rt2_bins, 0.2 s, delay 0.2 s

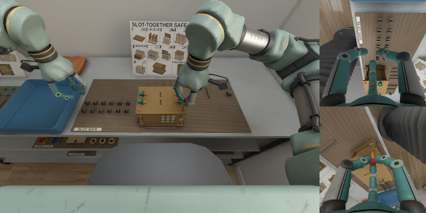R 384 -96 202, -1 3 -100, -50 86 3, 11, tips 0 -13 146, 12 6 146, -12 7 146. L 425 325 197, 0 -1 -100, 87 50 0, 29, tips 0 23 146, 19 -11 147, -20 -11 147. Base. Head 0 54. Camera 99 1 561, 58 0 -82, 0 -100 0

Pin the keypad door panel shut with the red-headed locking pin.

0 128 128 114 127 128 128 255 128 128 128 128 128 128 128 128 128 128 128 128 128 128 128 203 128 128 128 128 128 128 128 128 128 128 128 128 128 128
